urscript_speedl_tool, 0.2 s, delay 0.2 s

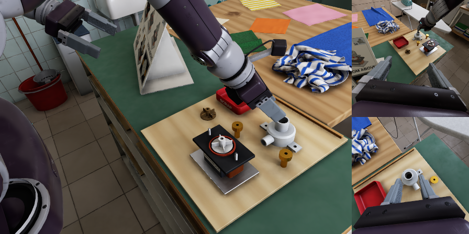R 166 391 454, 60 80 6, 10 0 -99, 46. L -214 246 605, 82 56 -14, -23 8 -97, 94. Base. Camera 1393, -9 65 76, 99 14 0

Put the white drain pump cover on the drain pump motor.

speedl(in_tool([-0.015, 0.003, 0.019, 0.00, 0.01, 0.01]), a=5) # right
rq_move(131) # right
speedl(in_tool([0.000, 0.002, -0.001, 0.00, 0.00, 0.00]), a=5) # left
rq_move(0) # left
set_base([0.000, 0.000, 0.00])
